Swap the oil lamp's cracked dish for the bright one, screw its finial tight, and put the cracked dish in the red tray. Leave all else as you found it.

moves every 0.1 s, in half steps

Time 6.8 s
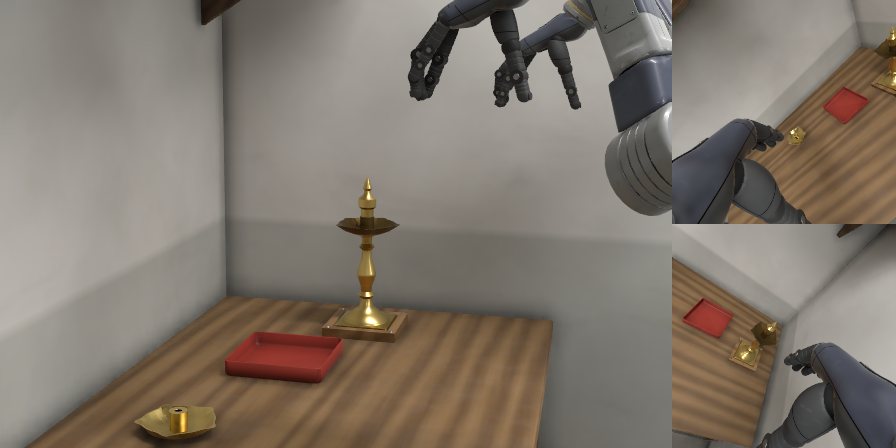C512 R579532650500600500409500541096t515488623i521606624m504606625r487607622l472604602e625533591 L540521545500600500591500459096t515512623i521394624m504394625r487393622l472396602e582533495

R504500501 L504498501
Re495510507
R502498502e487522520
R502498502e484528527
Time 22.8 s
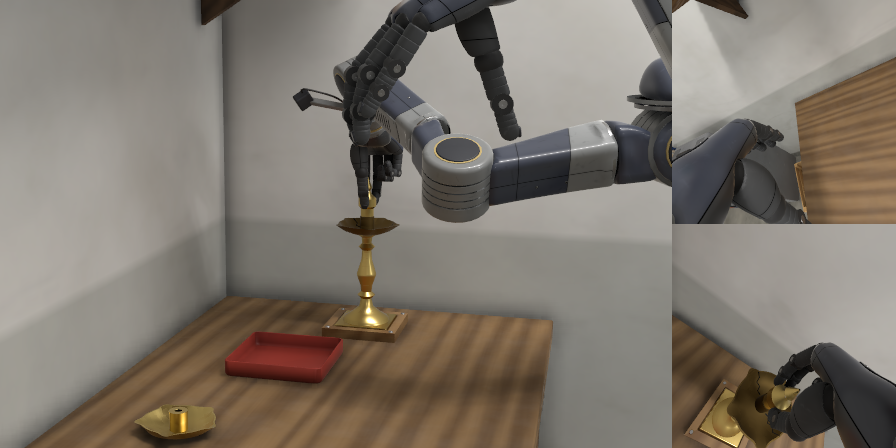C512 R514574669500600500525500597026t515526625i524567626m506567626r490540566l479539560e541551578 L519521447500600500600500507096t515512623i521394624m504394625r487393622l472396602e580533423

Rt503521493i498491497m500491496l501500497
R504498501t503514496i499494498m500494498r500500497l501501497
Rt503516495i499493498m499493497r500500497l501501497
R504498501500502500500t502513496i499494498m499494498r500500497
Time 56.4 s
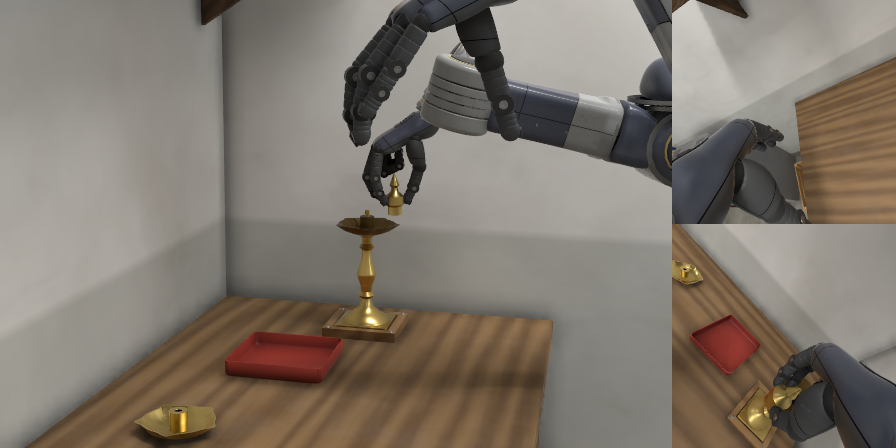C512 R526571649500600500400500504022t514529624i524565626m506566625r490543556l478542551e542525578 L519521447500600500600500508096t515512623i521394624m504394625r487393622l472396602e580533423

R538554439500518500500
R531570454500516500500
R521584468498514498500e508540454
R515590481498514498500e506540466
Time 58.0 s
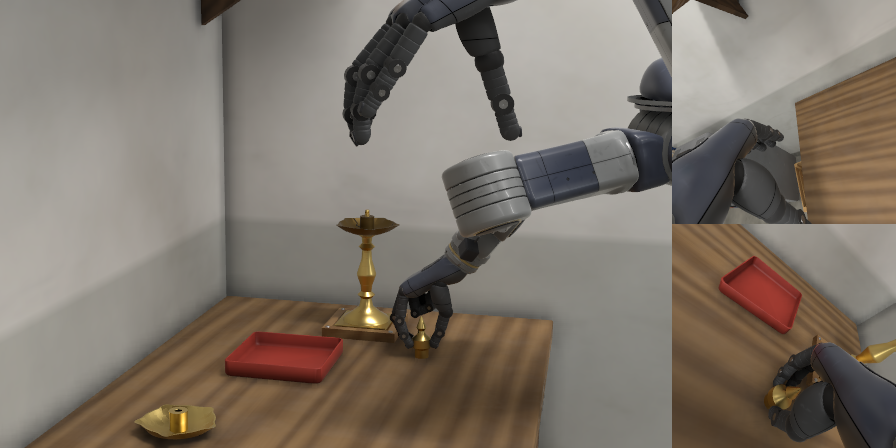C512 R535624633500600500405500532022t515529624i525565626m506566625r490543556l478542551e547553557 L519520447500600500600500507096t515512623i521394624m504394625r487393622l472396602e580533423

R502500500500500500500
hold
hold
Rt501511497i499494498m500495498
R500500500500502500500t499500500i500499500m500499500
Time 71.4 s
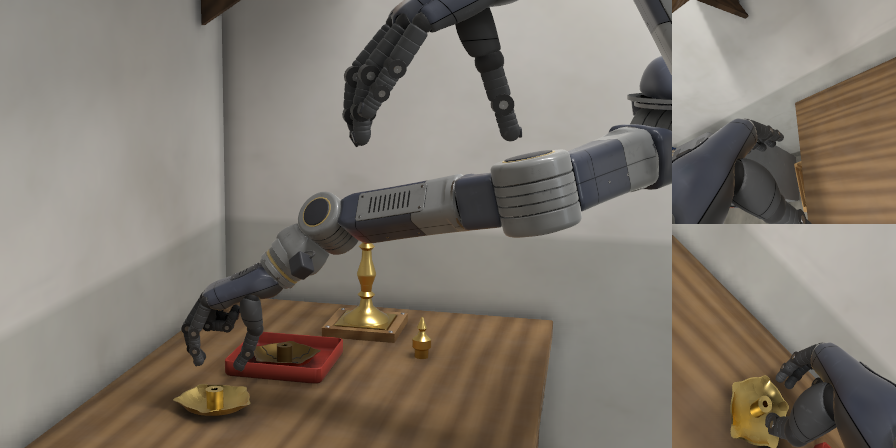C512 R462613579482598501402482501038t515520624i523574626m506573626r490540566l478539559e559549539 L519521447500600500600500507096t515512623i521394624m504394625r487393622l472396602e580533423

R496514501498500488500
R490530502498500476500
R490534504500502478500
R494534503502500486500t500505500i500495500m500495500
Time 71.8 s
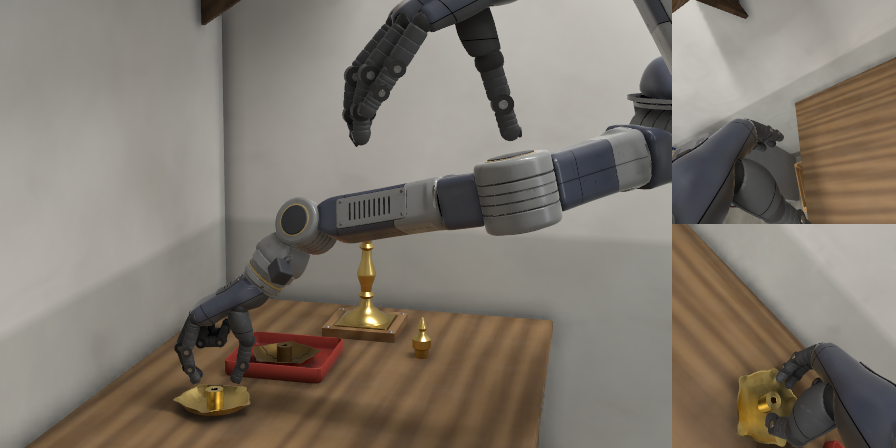C512 R460620578496600500400496502038t515520624i523573626m506573626r490540566l478539559e555550545 L519521447500600500600500507096t515512623i521394624m504394625r487393622l472396602e580533423

R498532502501500492500t500512500i500487500m500487500
R502528502499500494500t500512500e487510518
R502518502t500506499i500496499m500497499
Rt501511497i499495498m500495497r500500497l500500498
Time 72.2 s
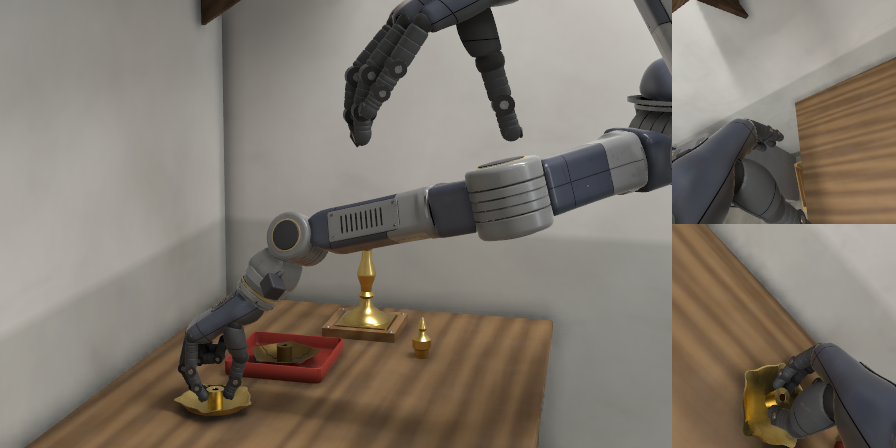C512 R460625578500600500400500501019t515530624i523563625m506564625r490540566l478539559e553552548 L520521447500600500600500507096t515512623i521394624m504394625r487393622l472396602e580533423

Rt502519493i499492497m499492496l501500497
Rt501513496i499494498m499494497r500500497
Rt501513496i499493498m500492497r500500497l501501497
Rr500500497
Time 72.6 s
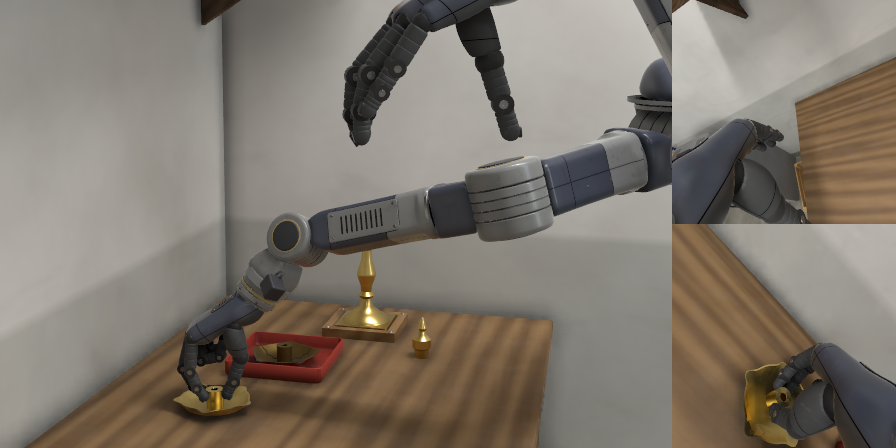C512 R460625578500600500400500501016t516532624i523562625m506563625r490540562l479540555e553552548 L519521447500600500600500507096t515512623i521394624m504394625r487393622l472396602e580533423

Rm500493498r500500497l500500498
R502492502r500500497l500500498
R505480503
R506454509t500514496m500492497r500501498l500501498
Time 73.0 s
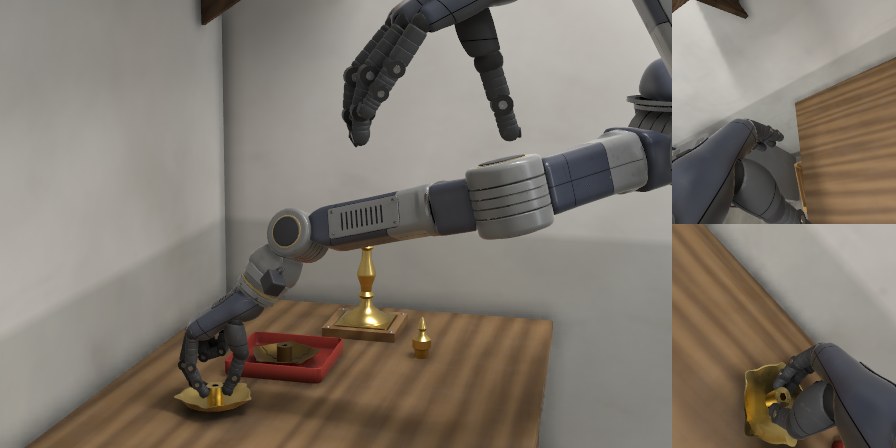C512 R460623579500600500400500501016t516532624i523562625m506563625r490540558l479540553e553552547 L519521447500600500600500507096t515512623i521394624m504394625r487393622l472396602e580533423

R511430516t501517494i499492497m500491496l500501498
R517414526t501519494i499491497m499490496r499501498e501452494
R523412537500502500500t502520493i499490497l500501499e499448496
R531420551500510500500m499489495r499501499e502454498
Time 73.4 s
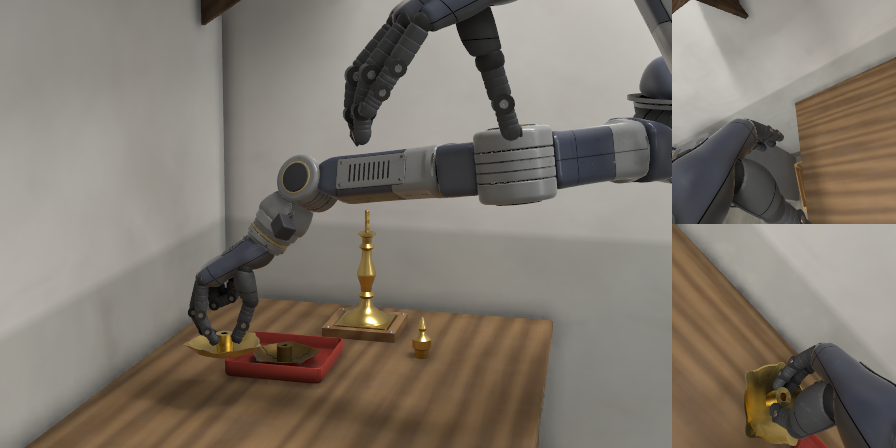C512 R463607584500600500400500502015t515532624i524561625m506563625r490541557l478541551e554542545 L520520447500600500600500507096t515512623i521394624m504394625r487393622l472396602e580533423

R539434564500518500500t502520493m500488495r500502499
R543442572500520500500
R545448575500520498500
R548452577500520498500e494474511
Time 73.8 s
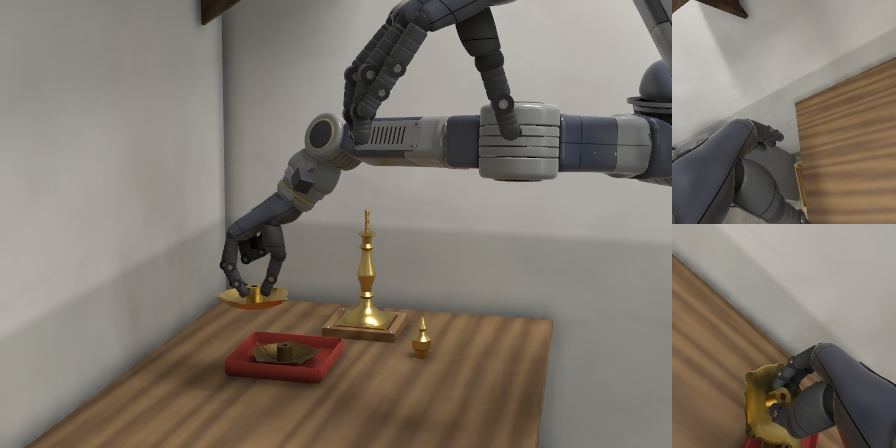C512 R472594598500600500401500516015t515532624i524561625m506563625r490543556l478542551e554535545 L519520447500600500600500507096t515512623i521394624m504394625r487393622l472396602e580533423

R546452577500520500500e494470513
R546452577500520500500e491474518
R546452577500520500500e491476520
R545452575500520500500e490478522
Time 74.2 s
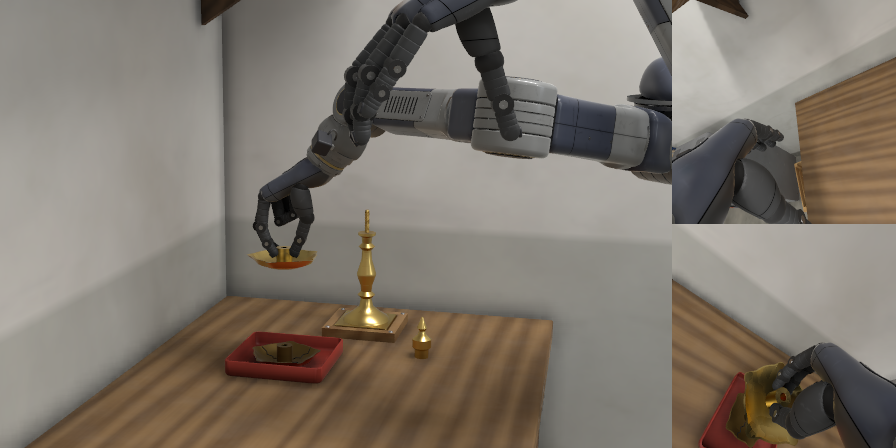C512 R483583617499600500406500533015t515532624i524561625m506563625r490543556l478542551e553528548 L519521447500600500600500508096t515512623i521394624m504394625r487393622l472396602e580533423

R548452577500520500500e490476524
R548452577500522500500e487476531
R548454577500522498500e485482533
R548460579500520498500e484484537
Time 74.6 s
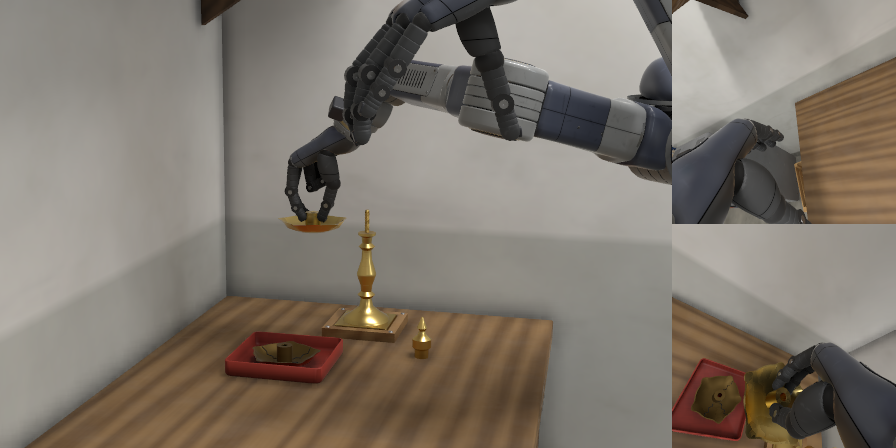C512 R493573634500600500412500548015t515532624i524560625m506563625r490543556l478542551e551523554 L519520447500600500600500507096t515512623i521394624m504394625r487393622l472396602e580533423

R548466581500518500500e483484542
R549474583500514500500e482486548
R551484585500512500500e481488554
R553494586502510500500e482490558
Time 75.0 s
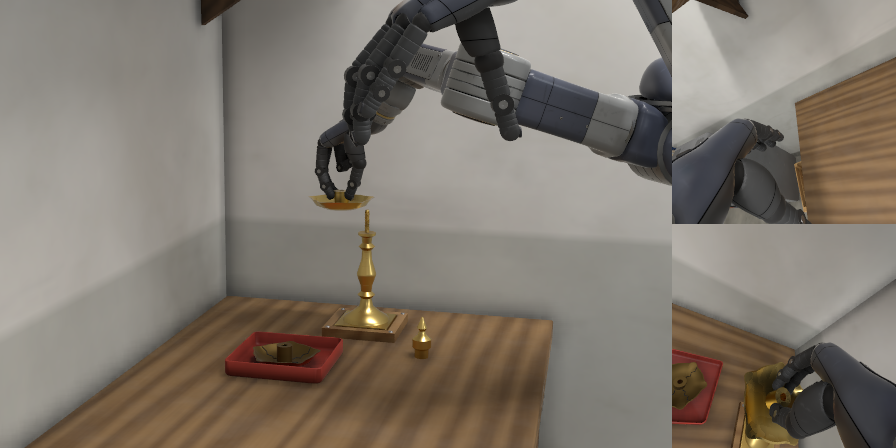C512 R504568652500600500418500557015t515532624i524561625m506563625r490543556l478542551e547520564 L519520447500600500600500507096t515512623i521394624m504394625r487393622l472396602e580533423

R551498585502508500500e482492562
R548502579500508500500e485496564
R542506570500506500500i498490497m499489496e488500559
R528510542500504500500
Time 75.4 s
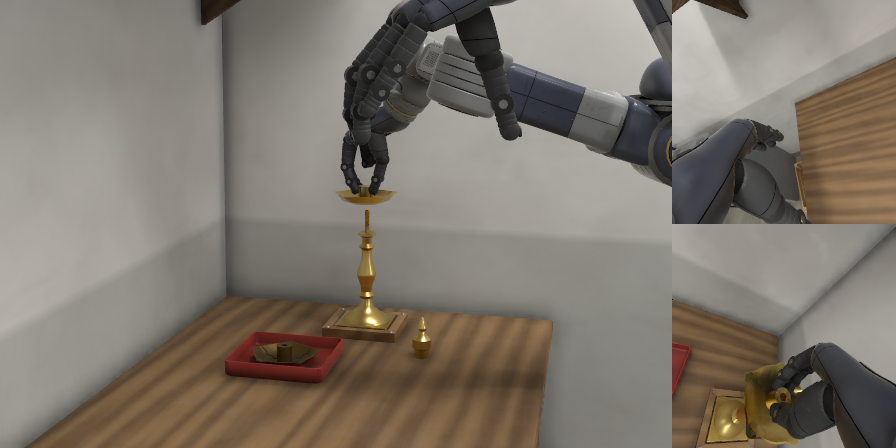C512 R514570668500600500421500562015t515532624i524560625m506563625r490543556l478542551e544518578 L519520447500600500600500507096t515512623i521394624m504394625r487393622l472396602e580533423

R513512514
hold
R502500498
Rt503519494m500490496
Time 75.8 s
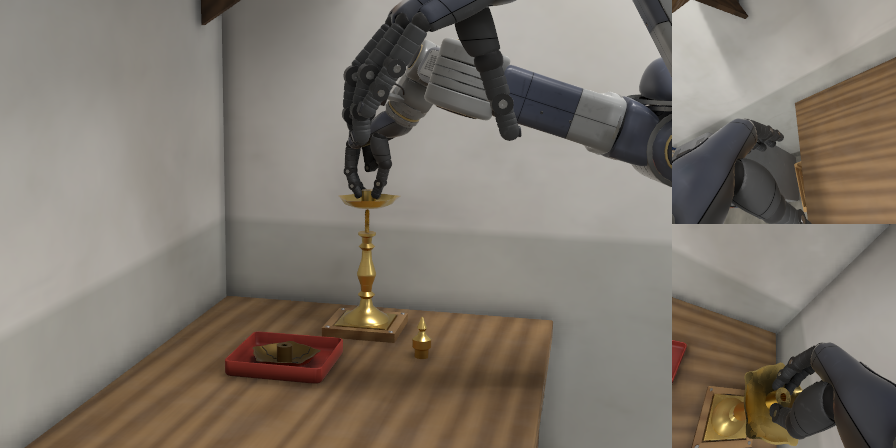C512 R514571669500600500421500562015t515532624i524560625m506563626r490543556l478542551e543519580 L519521447500600500600500507096t515512623i521394624m504394625r487393622l472396602e580533423

hold
R502498502502500502500t502518494i498491496m500491496
R502500500505500503500t502517494
R500502498507500503500i498492497
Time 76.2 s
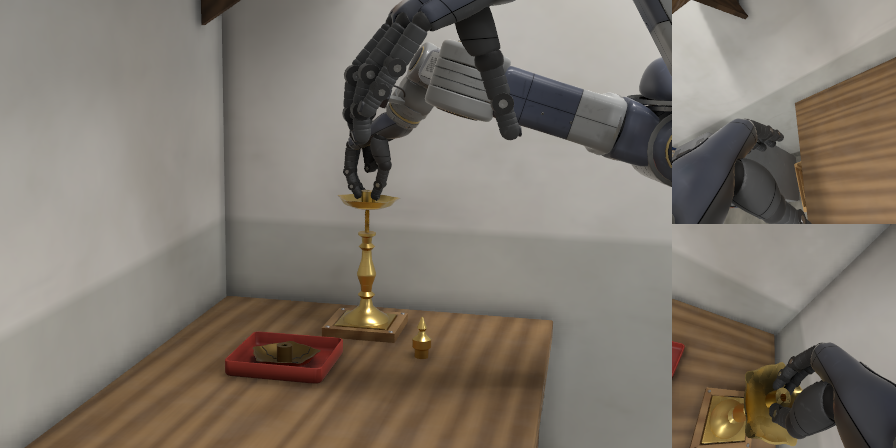C512 R514572669499600502421498562015t515532624i523561625m506563626r490543556l478542551e543520579 L519520447500600500600500507096t515512623i521394624m504394625r487393622l472396602e580533423

R500502500t502518494i499491497
R502504500t502520493i499490497m500490496
R502506500t502521492
R502508502t502521493
